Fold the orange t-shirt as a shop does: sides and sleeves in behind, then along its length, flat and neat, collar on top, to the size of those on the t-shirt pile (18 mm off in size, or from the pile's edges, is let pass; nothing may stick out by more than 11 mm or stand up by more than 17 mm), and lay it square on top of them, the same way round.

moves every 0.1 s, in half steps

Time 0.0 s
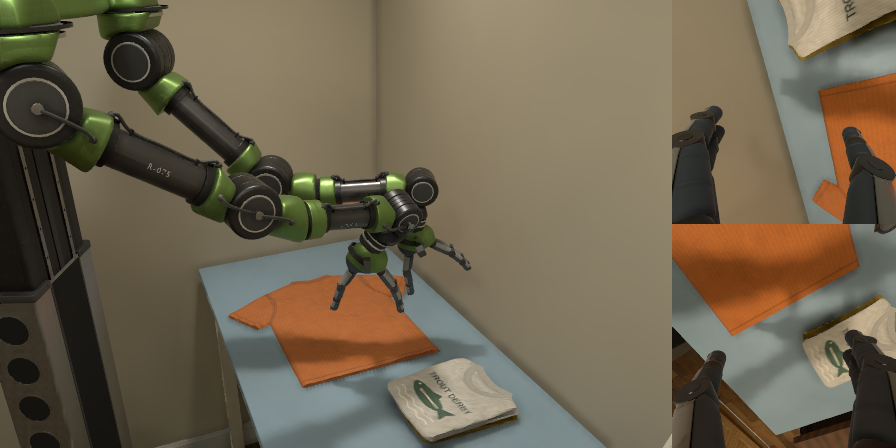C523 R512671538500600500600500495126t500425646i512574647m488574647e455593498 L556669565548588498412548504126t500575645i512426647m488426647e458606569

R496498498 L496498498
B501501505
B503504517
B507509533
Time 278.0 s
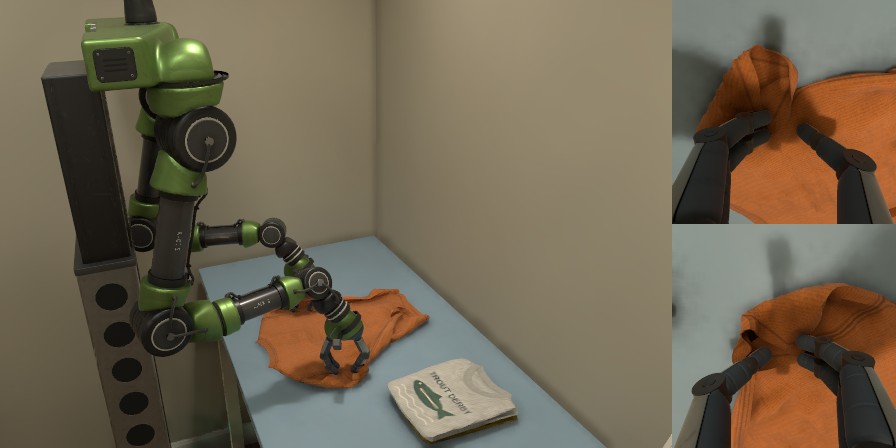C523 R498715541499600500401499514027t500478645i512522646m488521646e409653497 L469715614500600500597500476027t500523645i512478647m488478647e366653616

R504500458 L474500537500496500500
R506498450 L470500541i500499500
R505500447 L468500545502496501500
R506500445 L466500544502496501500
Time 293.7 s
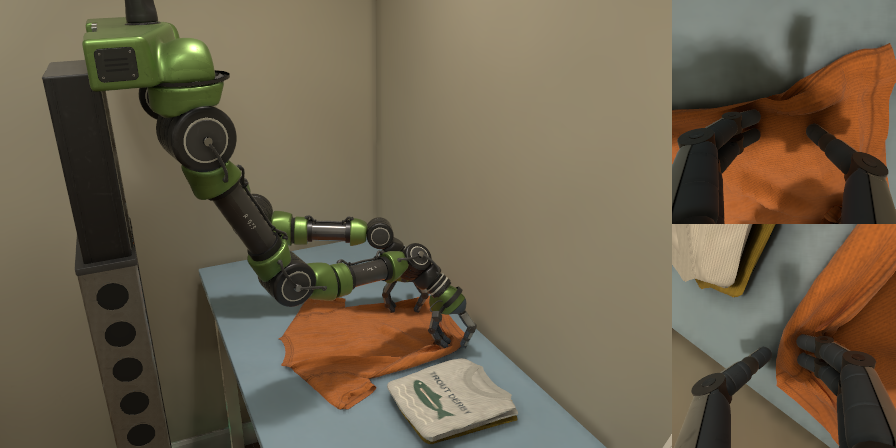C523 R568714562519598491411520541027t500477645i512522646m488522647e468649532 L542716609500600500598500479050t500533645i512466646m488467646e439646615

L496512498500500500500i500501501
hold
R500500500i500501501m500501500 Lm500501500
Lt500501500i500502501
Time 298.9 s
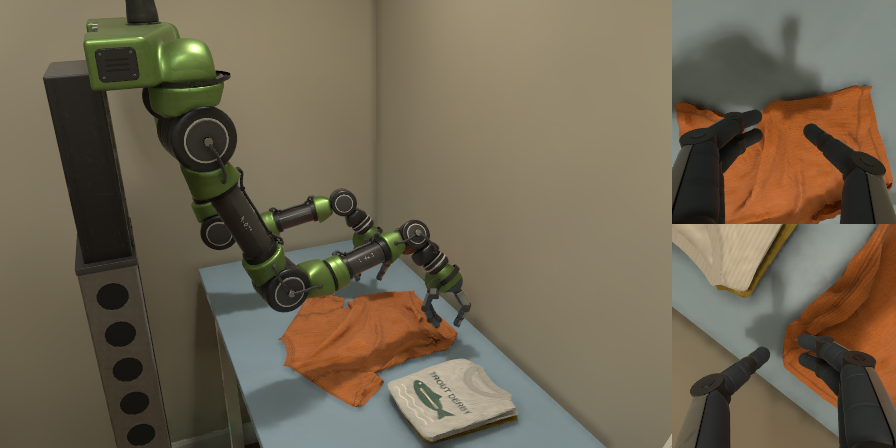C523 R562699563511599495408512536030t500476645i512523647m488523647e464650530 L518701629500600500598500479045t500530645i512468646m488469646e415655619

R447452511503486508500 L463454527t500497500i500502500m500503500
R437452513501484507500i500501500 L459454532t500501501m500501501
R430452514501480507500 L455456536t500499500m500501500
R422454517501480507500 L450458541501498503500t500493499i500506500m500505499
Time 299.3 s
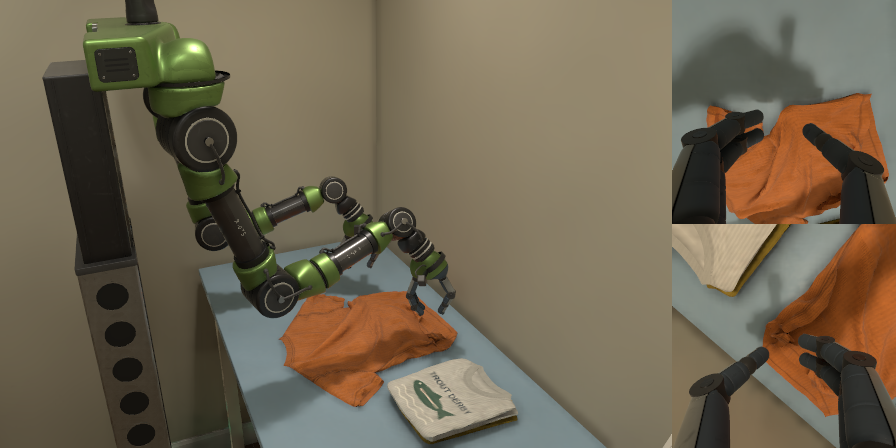C523 R551690565507600498404507526032t500475645i512524647m488524647e458653528 L511692635500600500598500480042t500529645i512470646m488471646e411656620

R414454520503478508500 L447458544t500500501i500499500m500501500
R407454521501476507500t500499500m500501500 L441460547t500495499i500503499m500505499
R400456520501474507500 L437460550500498500500t500502501i500501501m500500501
R400458520501474507500 L437464550t500498499i500502500m500501500
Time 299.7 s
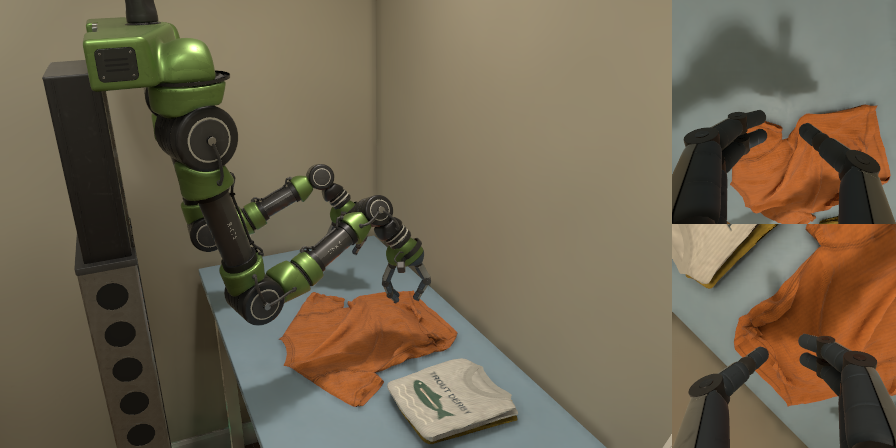C523 R535682569504600499401504512033t500474645i512524647m488525647e450655525 L501685644500600500598500481036t500526645i512472646m488474646e407656620

R408462519501478507500 L441468546500498500500t500494499i500504500m500504500
R424470518502482505500 L452474537t500500501i500500501m500501500
R444480512500486504500 L465482528t500497500i500503500m500503500
R465488508 L478490519t500504501i500501500m500499500
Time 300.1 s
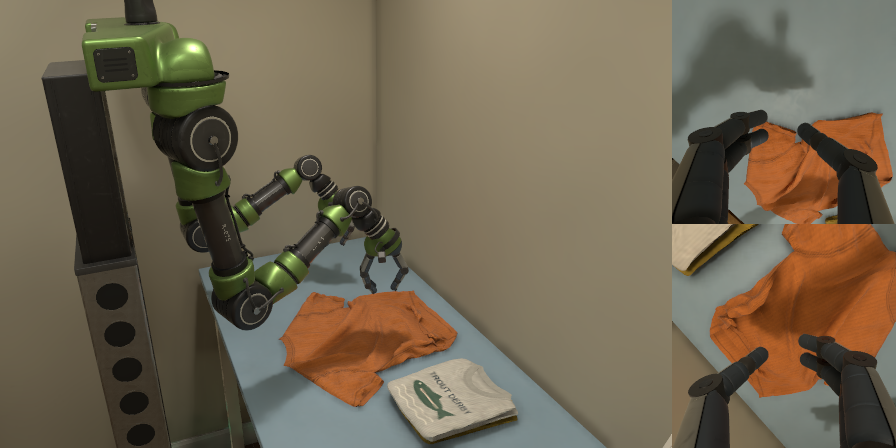C523 R523677572501600500400501502034t500474646i512524647m488525647e444656522 L493681650500600500598500482031t500523645i512474647m488476646e403657620

R481492502499494502500 L490494508i500501500
L495496502500498500500
hold
hold
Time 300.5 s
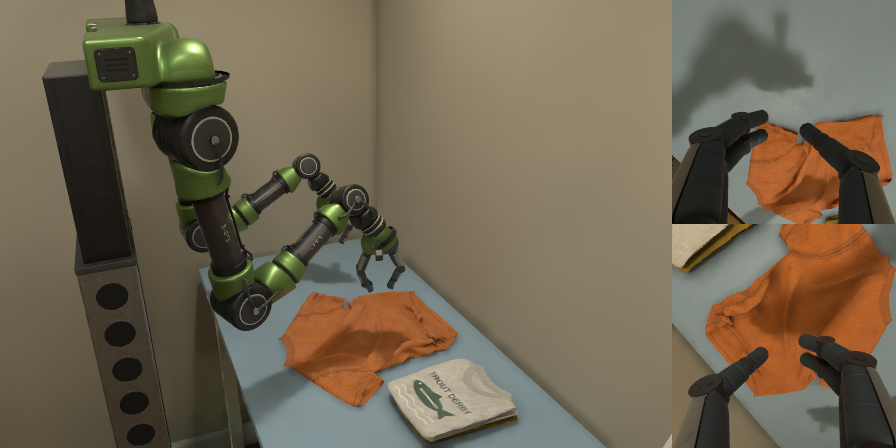C523 R522677573500600500400500500034t500474646i512524647m488525647e444656522 L493681651500600500599500483034t500526645i512475647m488475646e402657620

hold
hold
B498499500
B492493500
B481483500
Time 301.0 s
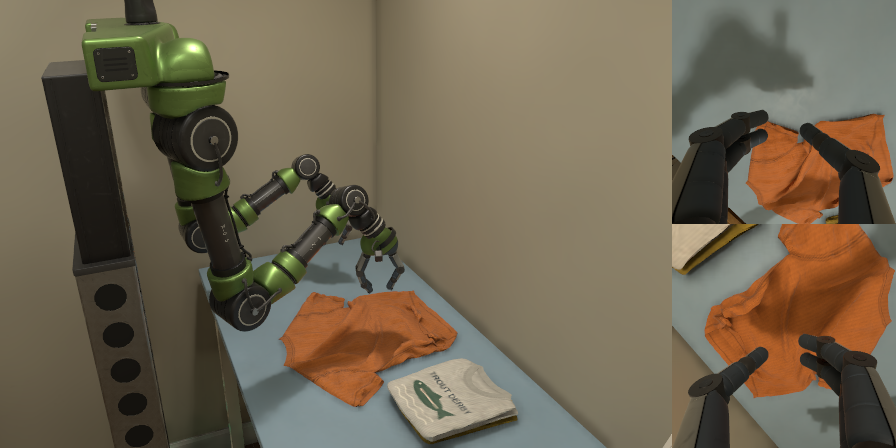C523 R521677571500600499400500500034t500474646i512524647m488525647e443656520 L492682650500600499599500483034t500526645i512475647m488475646e402657618

R496498494 B470473500
B462466500
B457461500
L498498495 B455459500
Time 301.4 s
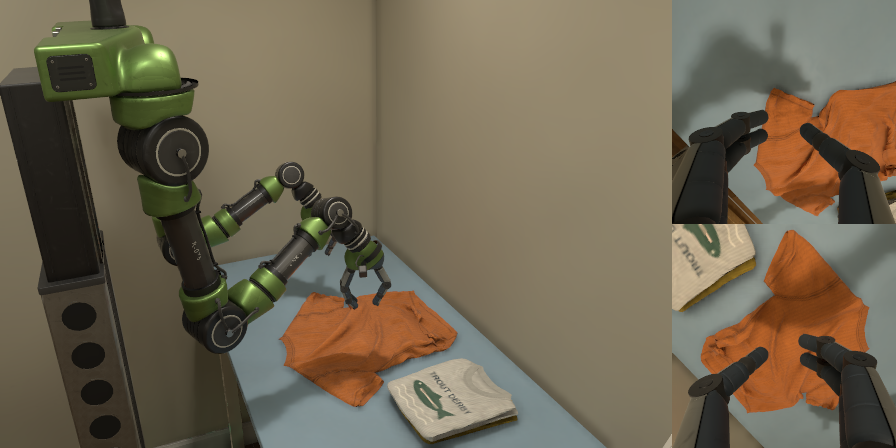C523 R510677550500600500400500500034t500474646i512524647m488525647e433656502 L480680628500600500599500483034t500526645i512475647m488475646e392657601

B456460500
B460465501
B468471501
B477480500
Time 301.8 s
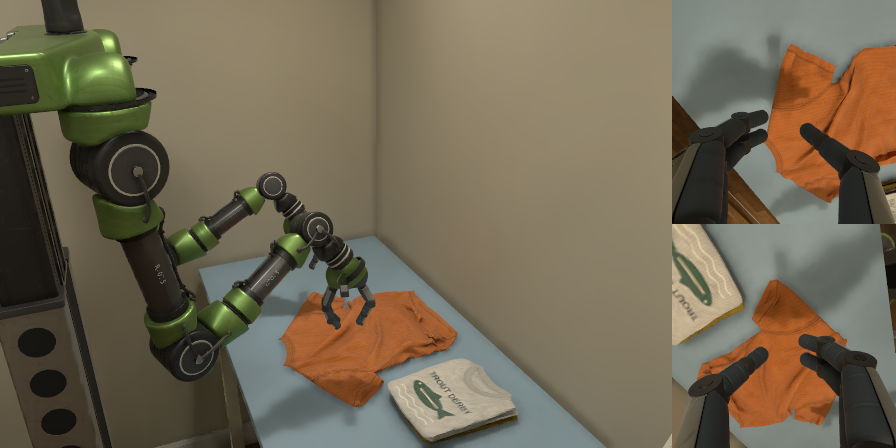C523 R500677531501600500400501500034t500474646i512524647m488525647e423656483 L471681609500600500599500483034t500526645i512475647m488475646e382657581

B488489499
hold
hold
hold
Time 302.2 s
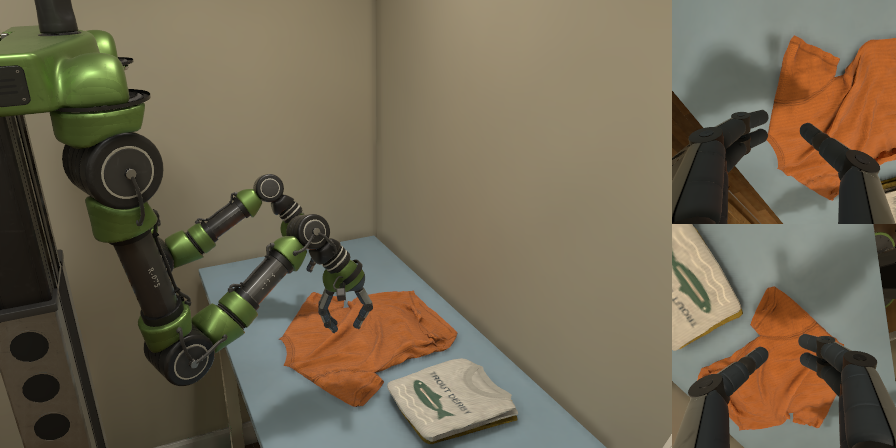C523 R499677530500600500400500500034t500474646i512524647m488525647e421656479 L470681608500600500599500483034t500526645i512475647m488475646e380657577

hold
hold
hold
hold
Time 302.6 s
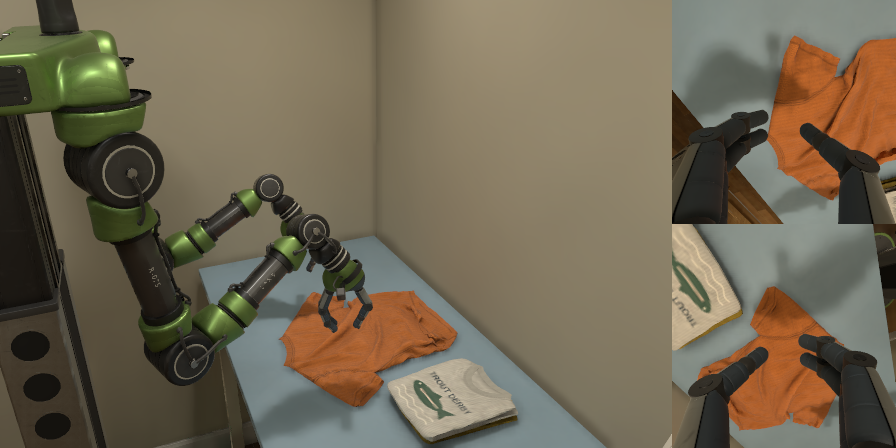C523 R499677530500600500400500500034t500474646i512524647m488525647e421656479 L470681608500600500599500483034t500526645i512475647m488475646e380657577

hold
hold
R494510504500496500500t500501500m500499500 L501508498t500499500
R486522507500492500500 L500518496t500496499i500503499m500502500
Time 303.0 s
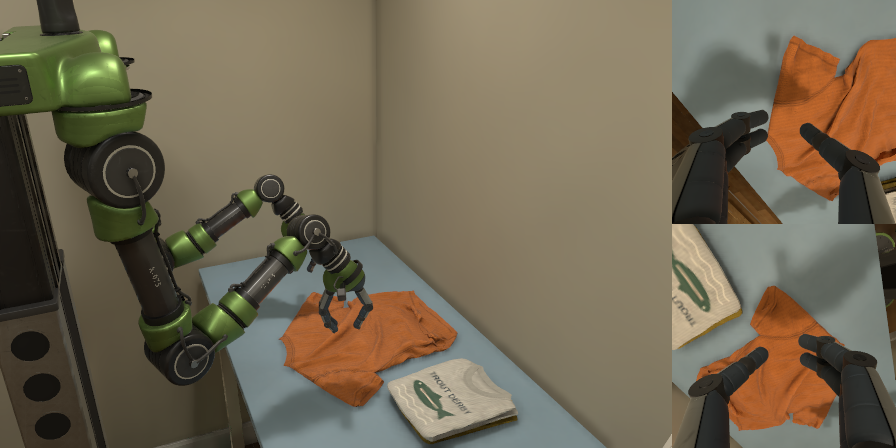C523 R499678530500600500400500499033t500474645i512524647m488525647e421656479 L470682608500600500599500483034t500526645i512475647m488475646e380657577

R474544514500482500500 L501538489500502500500t500499500i500501500m500501500
R465564523502474501500 L502554486t500497500i500503500m500502500
R460582530502468501500 L505568485500504500500t500501500i500500501m500500501
R456588533502466501500 L507574485500504500500t500501500
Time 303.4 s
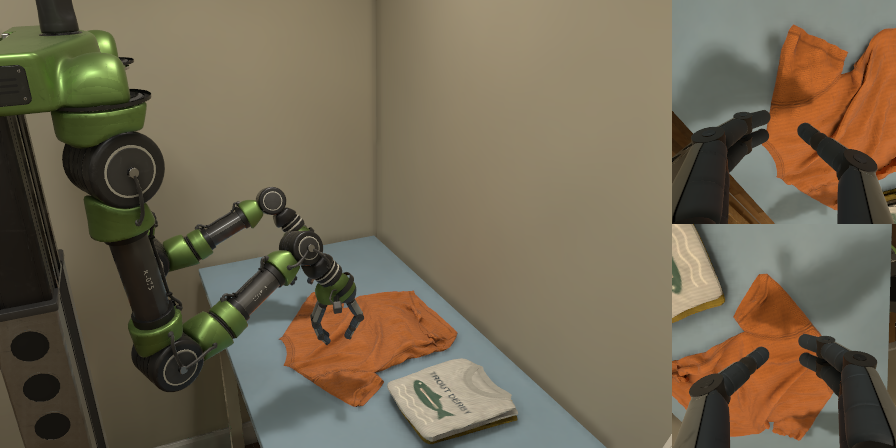C523 R493689534500600500401500484032t500475645i512524647m488524647e417657475 L471691606500600500598500482031t500524645i512476647m488476647e378657576

R460586530500468500500 L506574487i500499500
R463582527500472500500 L506572487500502500500
R470574521500476500500 L503566488
R475566517502480501500 L502560490501502498500
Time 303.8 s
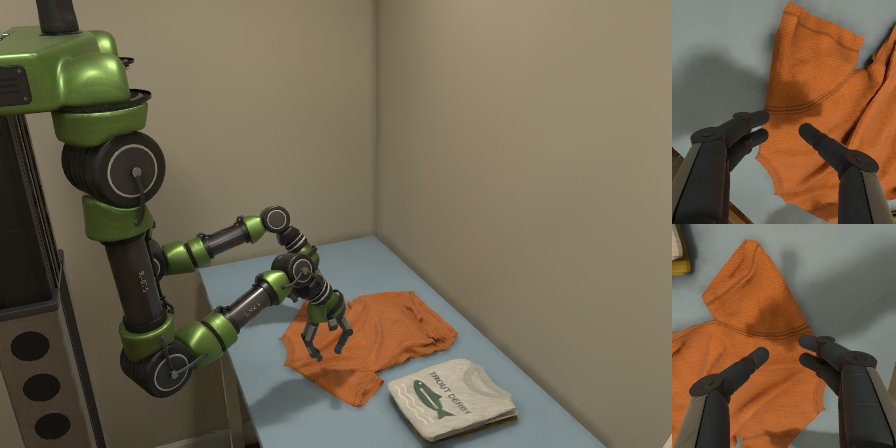C523 R488703539500600499405499468032t500475645i512524647m488524647e413657472 L472703604499600500598501480032t500525645i512476647m488476647e376657575

R482558509503486499500 L501552494
R489552506503490499500 L500548496
R492546503500494500500 L499542497
R495540502500494500500 L499538497
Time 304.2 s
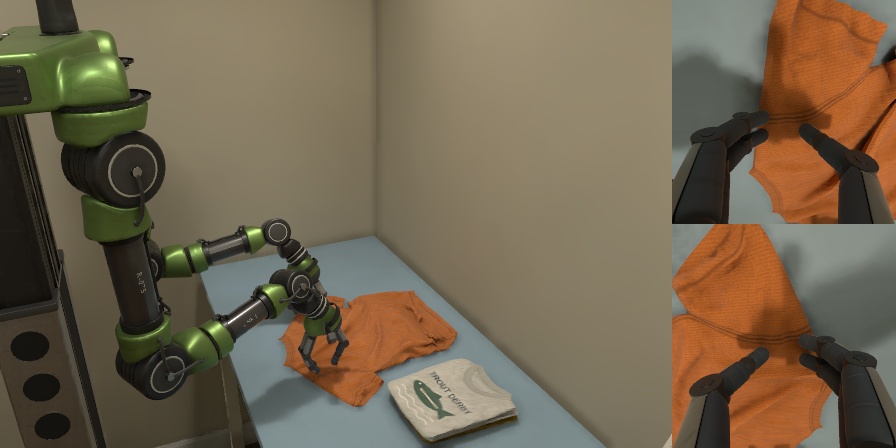C523 R486712541500600500407500462032t500475645i512524647m488524647e411657471 L472712603500600500598500480032t500525645i512476647m488476647e375657575

R496534500 L498532499
R497526501 L498526499
R496518500 L498520499
R498510499
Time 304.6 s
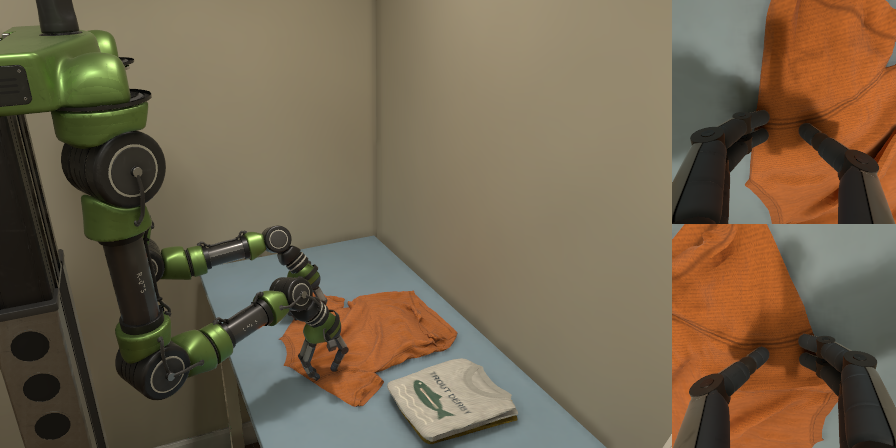C523 R486716541500600500408500461032t500475645i512524647m488524647e411657470 L472716603500600500598500480032t500525645i512476647m488476647e375657574

L498506499m500500499
L498504499
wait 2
Rt500503499i500498499m500498499 Lt500498500i500502500m500501500
Rt500508498i500494499m500494499 Lt500491497i500508498m500507498
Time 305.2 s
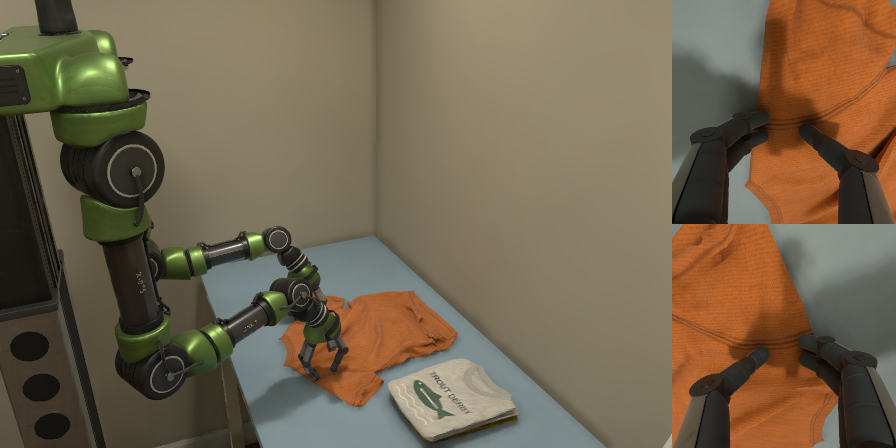C523 R486716541500600500408500461031t500475645i512524647m488524647e411657471 L472716603500600500598500480032t500525645i512476646m488476646e375657575

Rt500512496i500490497m500490497 Lt500484495i500513497m500512497
R498502499t500512496i500490497m500490497 Lt500483494i500513496m500513496
R498502499t500507498i500493498m500494498 L498502499t500491497i500508498m500508498
R498502499t500501501i500498501m500498501 Lt500499500i500503500m500503500
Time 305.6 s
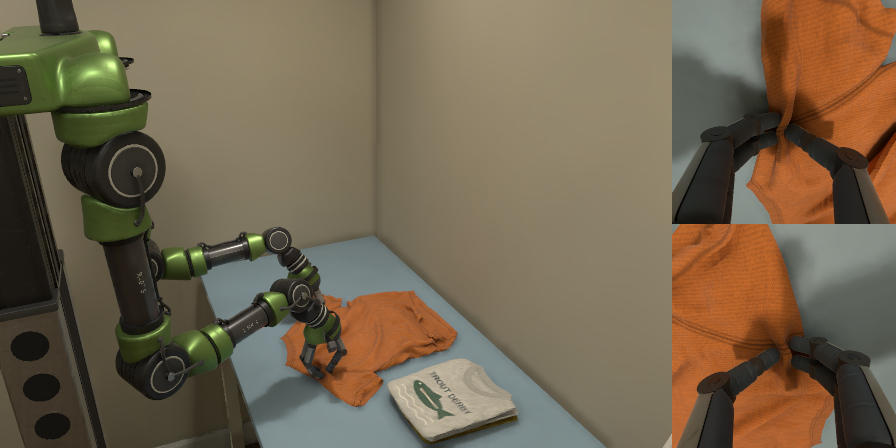C523 R486717541500600500408500461009t500488641i512514644m488514644e411657470 L472717603500600500598500480004t500509640i512489643m488488643e375657574

Rt500497503i500501502m500501502 L498500499t500503503i500499502m500499502
R498502499t500496502i500502502 L498502499t500505503i500497502m500498502
Lt500504503i500497502m500497502
Rt500498501 Lt500503502
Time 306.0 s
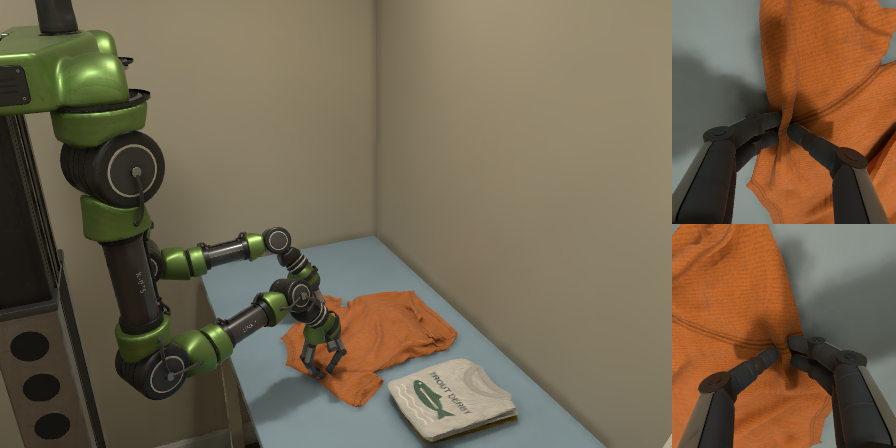C523 R486717541500600500408500461011t500485643i512514645m488514645e411657471 L472717603500600500598500480007t500512643i512489644m488488644e375657575

Rt500498501m500502501 Lt500504502i500497502m500497502
Ri500503501 L498506499
Rt500497501m500503501 L498506499i500497502m500497502
Rt500496502i500504502m500504502 Lt500505502i500495502m500495502
Rt500494502i500505502m500506502 L498504499t500507502i500493502m500494502
Ri500506502 Lt500507502i500492502m500493502
Rt500494501i500506501m500506501 Lt500507502i500492502m500493502
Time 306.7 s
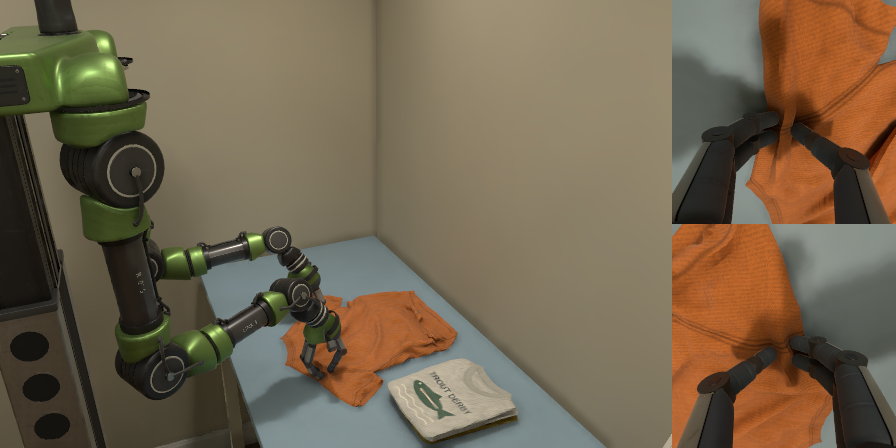C523 R486716541500600500408500461016t500483644i512516646m488516646e411657471 L473716603501600500598499480015t500517644i512485646m488485646e375657575

R499504497t500494501i500506501m500506501 Lt500507501i500492501m500493501
Ri500506501m500506501 Lt500506501i500493501m500493501
Rt500495501 L496506498t500506501i500494501
Rt500501500i500499500m500499500 L496504498t500499500i500501500m500501500
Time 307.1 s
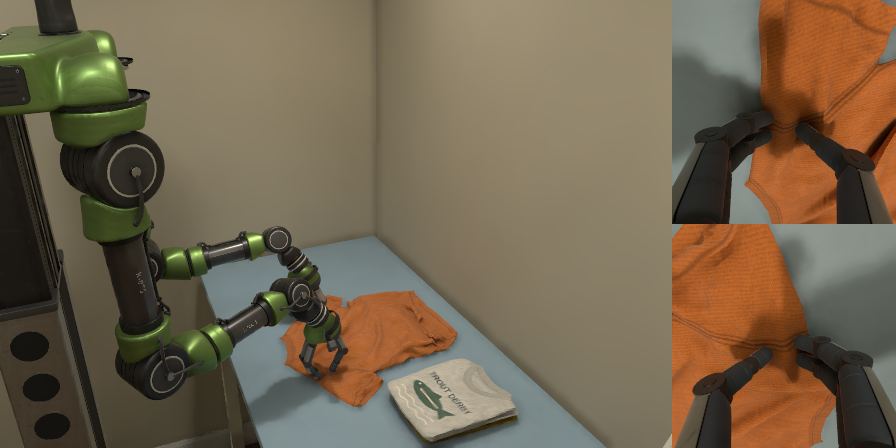C523 R486716541500600500408500461024t500478645i512520646m488520646e411657471 L473716603501600500598499480025t500522645i512480646m488480646e375657575

R496504498t500509497i500493498m500492498 Lt500491497i500507498m500507498
Rt500518494i500486496m500486496 Lt500482494i500514496m500514496
Rt500520491i500484494m500484494 Lt500478490i500517494m500517494
Rt500518492i500485495m500485495 L498502499t500482491i500515494m500515494
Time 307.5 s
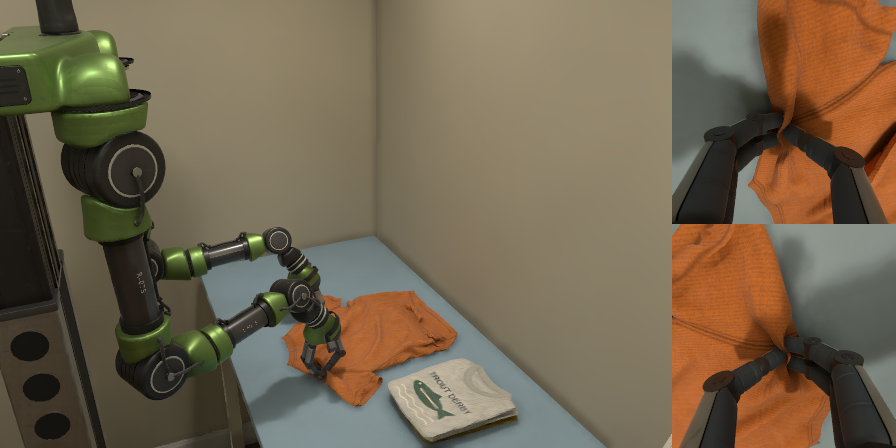C523 R486717541500600500408500461000t500494639i512508642m488508643e411657470 L472717603500600500598500480000t500506639i512491643m488491643e375657575

R499500497t500509497i500491498m500491498 Lt500491496i500509497m500509497
R499500497t500503500i500496500m500496500 L498502499t500496500i500505500m500505500
R499502497t500501501i500498500m500498500 Lt500499502i500502501m500502501
R498504499t500499502i500500501m500499501 L498504499t500501502i500500501m500500501
Rt500497502i500501501m500501501 Lt500502502m500500501
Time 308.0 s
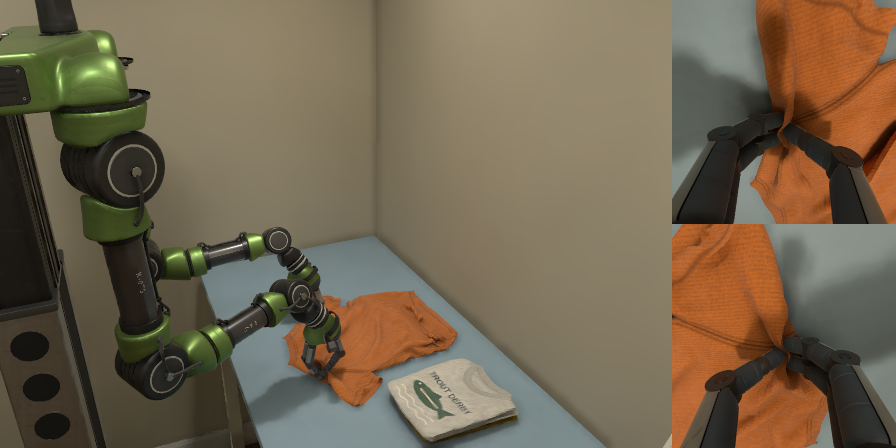C523 R486717541500600500408500461000t500492642i512508644m488508644e411657470 L472717603500600500598500480000t500508642i512492644m488492644e375657575

R498506499t500497502i500502501m500502501 Lt500502502i500499501m500499501
Rt500496502i500502501m500502501 Lt500503502i500498502m500498502
Rm500503501 Lm500497502
Rt500496502i500504502m500504502 Lt500504502i500496502m500496502
R498504499m500503502 L498504499t500505502i500496502m500496502
Rt500500501i500501501m500500501 Lt500505502i500495502m500495502
R498506499t500504498i500497499m500497499 Lt500505503m500495503
Rt500505498m500496499 Lt500505503i500495503m500495503
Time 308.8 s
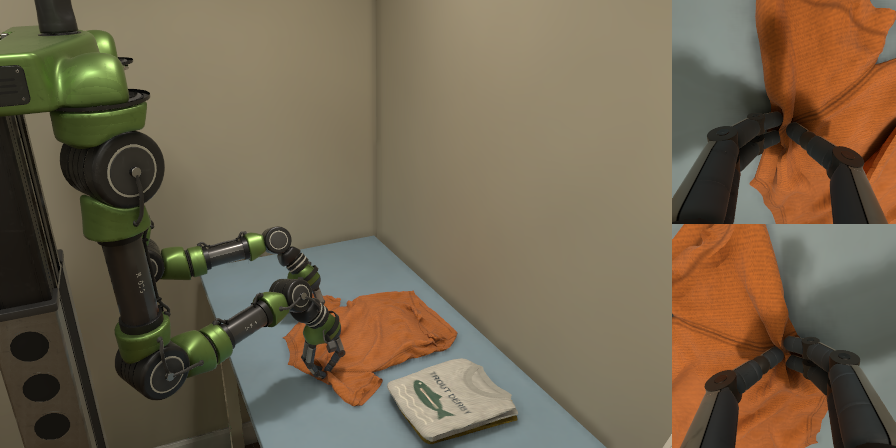C523 R486717541500600500408500461000t500492643i512508644m488508645e411657471 L473716603501600500598499480005t500511645i512490646m488490646e375657575

Rt500510496i500493498m500492497 Lt500500501i500500501m500499501
R499504497t500513494i500490496m500489496 L496506498t500492497i500507498m500506498
L496506498t500485493i500513495m500512495
Lt500488494i500510496m500510496
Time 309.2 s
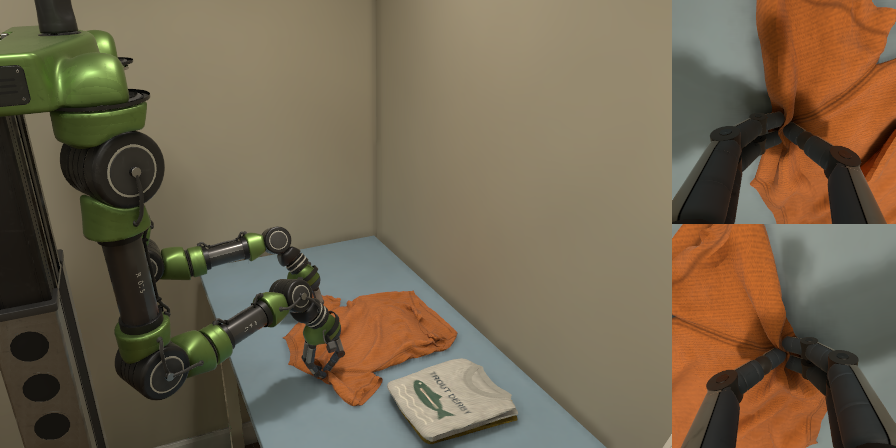C523 R486717541500600500408500461000t500493642i512507644m488507644e411657470 L472716603500600500598500480000t500508643i512492645m488492645e375657575

Rt500518490i500486493m500485493 L498502499t500484491i500514494m500513494
Rt500519489i500485493m500484492 Lt500479487i500518491m500518491
Ri500484493 L498504499t500479487
Rt500519489m500484492 Li500518491
R498504499
hold
Ri500484492
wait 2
R500502500 L500502500
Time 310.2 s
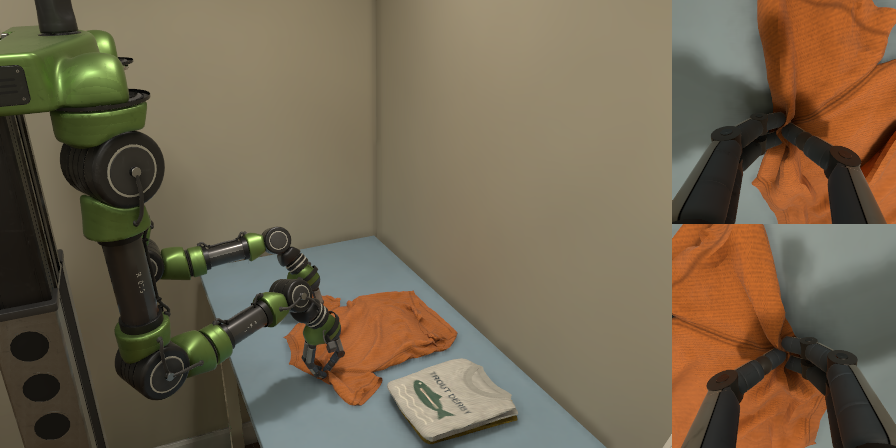C523 R486717541500600500408500461000t500494642i512506644m488506644e411657470 L472717603500600500598500480000t500506642i512493645m488493645e375657575

R500498500 L500498500
R503492499 L500492500
R503484499501500498500 L499484502501498498500
R504474500502500496500 L498476504501496498500
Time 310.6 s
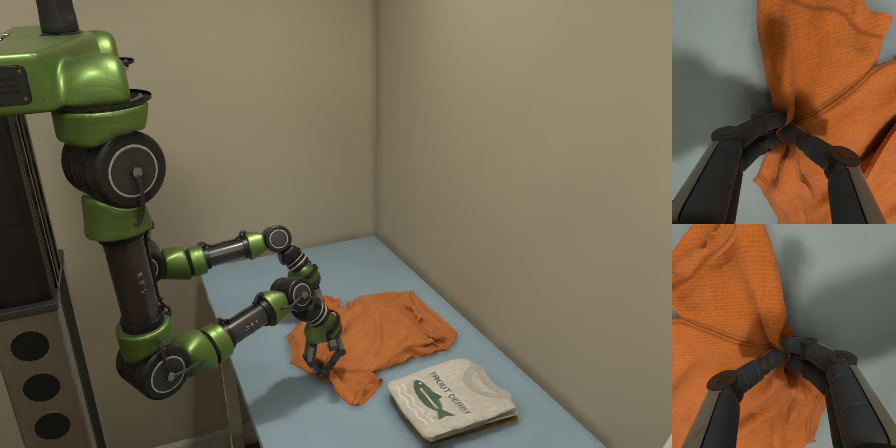C523 R486715541500600500408500461000t500494642i512506644m488506644e411657471 L473715604501600500598500480000t500506642i512494645m488493645e375657575

R504466500 L496468505502494496500
R508460502502502496500 L498458508502494496500
R513452501503502495500 L500452509500494496500
R514448502503502495500 L504448511501494494500
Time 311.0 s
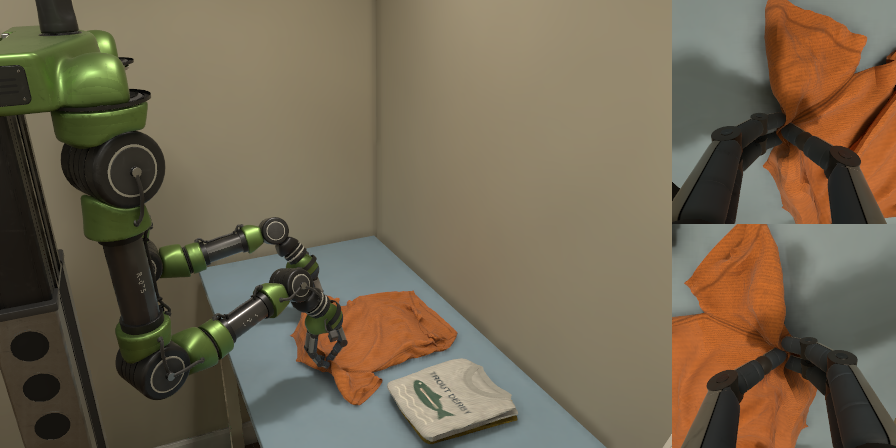C523 R488708541503600501408503462000t500494642i512506644m488506644e411657471 L473708605503600501599497484000t500506642i512494645m488493645e374657574

R516446503503502495500 L504446511503492495500
R517444506503502495500 L504444511503492495500
R517444506501502494500 L506442511503492495500
R519442507501502494500 L508442512503494495500
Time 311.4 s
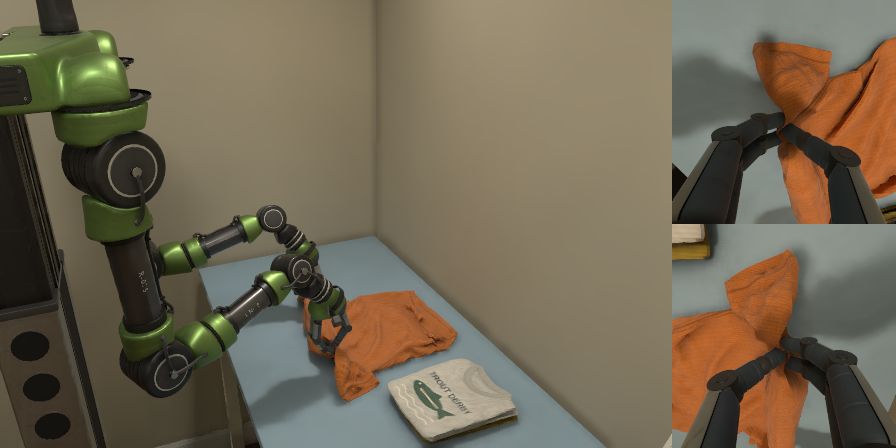C523 R491700542506600502407506463000t500494642i512506644m488506644e412657472 L474700607506600502599494488000t500506642i512494645m488493645e374657574

R519442507503502495500 L509442513503494495500
R520440509503502495500 L511440514
R520438509503500495500 L512440512500496496500
R522438510503500495500 L513438510501496494500
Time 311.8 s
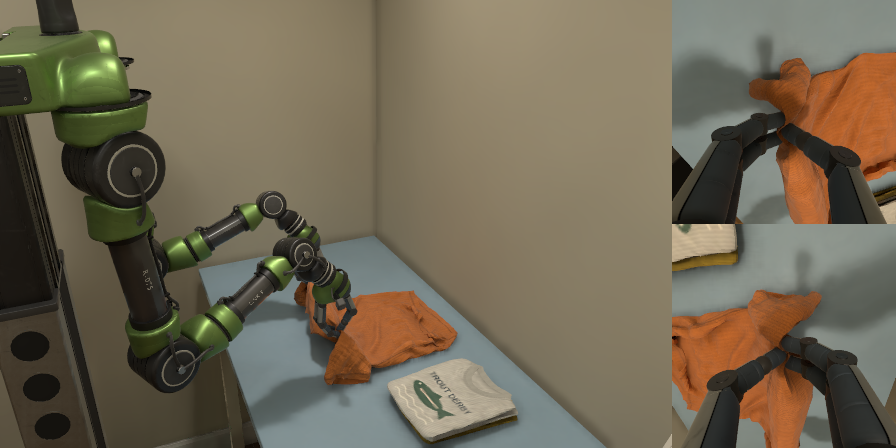C523 R495689544509599503407510464000t500494642i512506644m488506644e415657475 L476689610509600503599491491000t500506642i512494645m488493645e377657575

R522438510503502495500 L515438511503496495500
R522438510503502495500 L516436512503496495500
R523436513503502495500 L518436513503496495500
R525436514503502495500 L519436516503496495500
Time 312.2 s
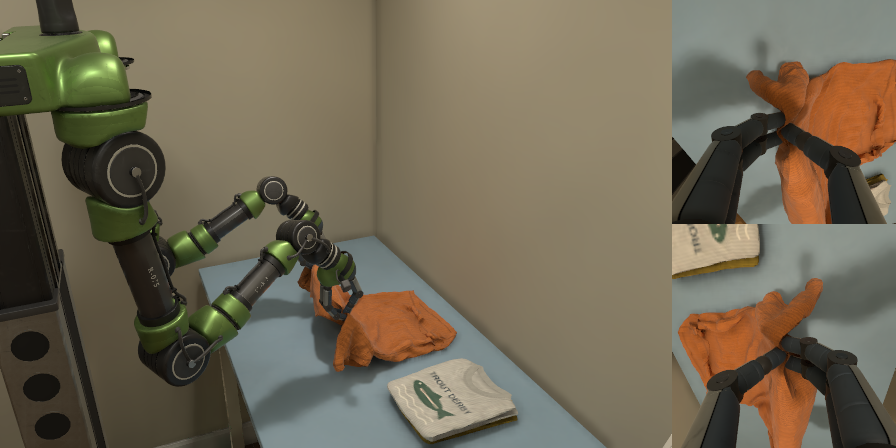C523 R499679546513599505407513465000t500494642i512506644m488506644e419657478 L479678612512599505599488493000t500506642i512494645m488493645e381657577

R528434515503502495500 L522436515501498494500
R531434514503502495500 L524436515501498494500
R531434514501502494500 L526434516501498494500
R532434517502500492500 L527432517503496493500
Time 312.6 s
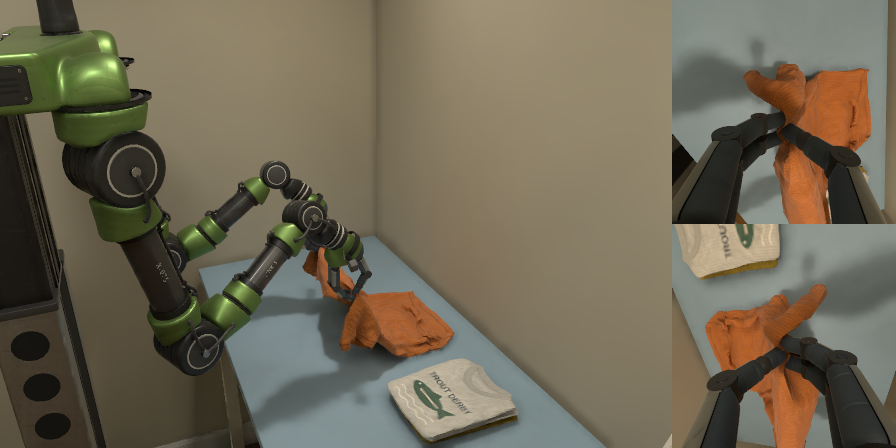C523 R505668549516599506408517466000t500494642i512506644m488506644e424655484 L484668615516599505599485494000t500506642i512494645m488493645e387656580

R534434518503500493500 L527432517503496493500
R535432519503500493500m500484492 L529432518
R536432517503502495500 L531432519503498495500
R540430518503502495500 L533432520501498494500
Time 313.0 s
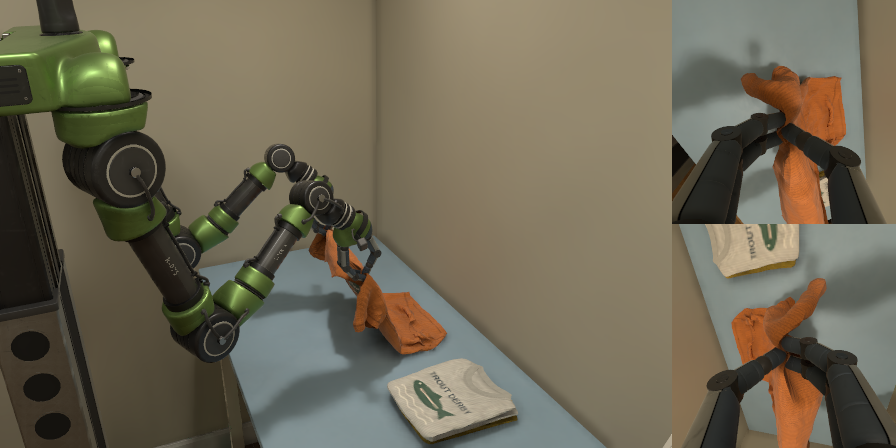C523 R511656552520598507408521466000t500494642i512506644m488506644e431653490 L489656618519598507598481496000t500506642i512494645m488493645e395654584

R539430520503502495500 L535432520502498492500
R541430521503502493500 L536430521502498492500
R543430522503502493500 L539428520503498493500
R545428521503500493500 L541426521503498495500
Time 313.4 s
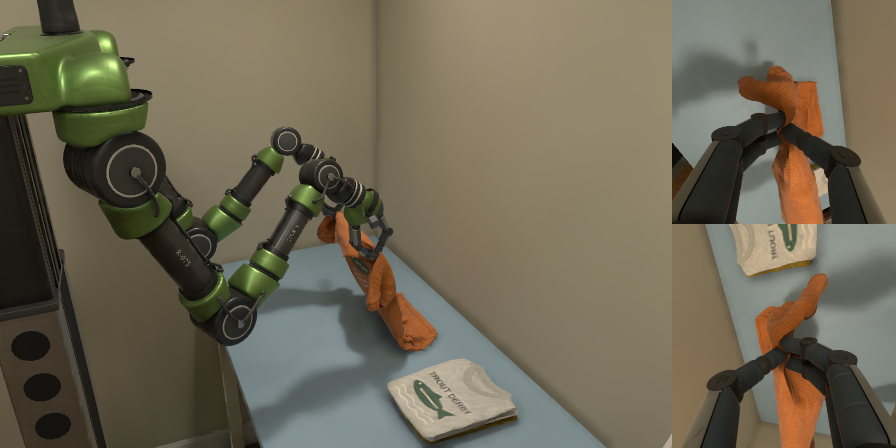C523 R519645556523597508409525468000t500494642i512506644m488506644e439649497 L496645622523597508597477497000t500506642i512494645m488493645e404650589

R547426522503500493500 L543426522503498495500
R547426522503500493500 L543426522503498495500
R546426524503502493500 L544426525503498493500
R548426525503502495500 L546424525502498492500
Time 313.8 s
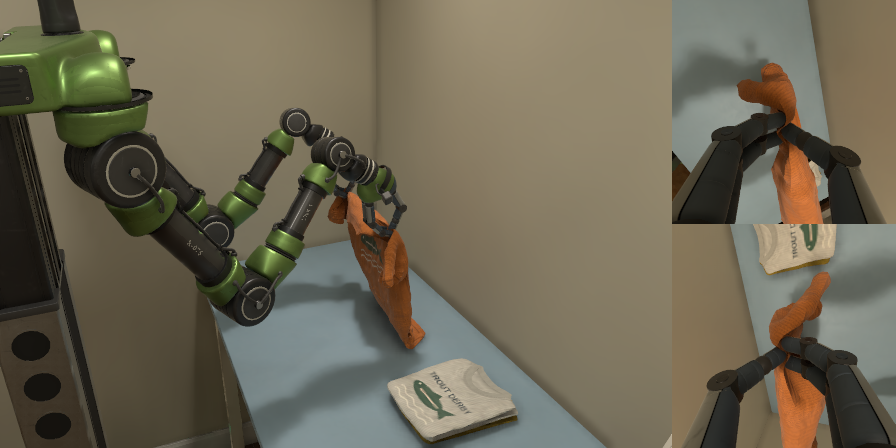C523 R527632560527596510410529469000t500494642i512506644m488506644e448643504 L504632626526596510596474497000t500506642i512494645m488493645e415645594

R550424525503502495500 L547424526502498492500
R553422524503500493500 L550424525502498492500
R554422525503500493500 L550424525503498493500
R554424525503500493500 L552424526503500493500
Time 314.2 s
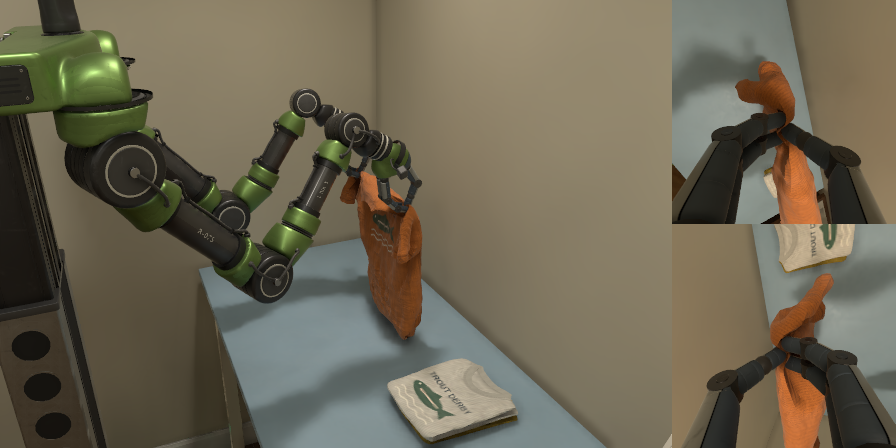C523 R537620565530595511410532469000t500494642i512506644m488506644e457634511 L513620631530595511595470498000t500506642i512494645m488493645e425637599

R552426526503502493500 L551424524503500493500
R546430524503502493500 L547430522503500493500
R541436521 L542438519
R534448516503500495500 L534448516503500495500
